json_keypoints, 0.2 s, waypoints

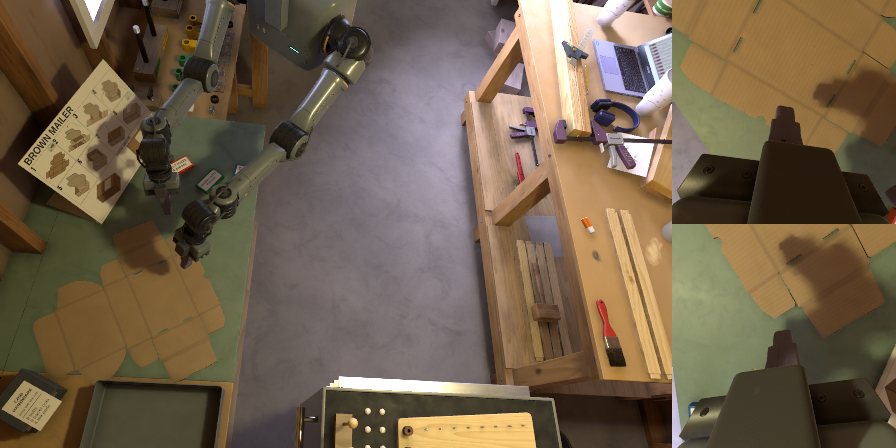R 693 51 975, 29 26 -92, 68 -73 1, 0. L 788 214 973, 39 -4 -92, -9 -100 0, 0. Base. Camera 1013 680 2238, -43 -14 -89, -57 81 15
{"right": {"points": [658.7, 19.6, 1085.1, 686.7, 58.3, 974.6, 700.3, 43.7, 974.7]}, "left": {"points": [740.8, 218.6, 1083.7, 786.9, 204.4, 973.4, 788.7, 224.3, 973.3]}, "base": [0.0, 0.0, 0.000]}

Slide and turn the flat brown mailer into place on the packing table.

{"right": {"points": [658.7, 19.7, 1066.4, 686.2, 58.8, 955.8, 700.7, 43.3, 955.9]}, "left": {"points": [740.7, 218.6, 1065.0, 786.9, 204.4, 954.7, 788.7, 224.3, 954.7]}, "base": [0.0, -0.1, 0.000]}
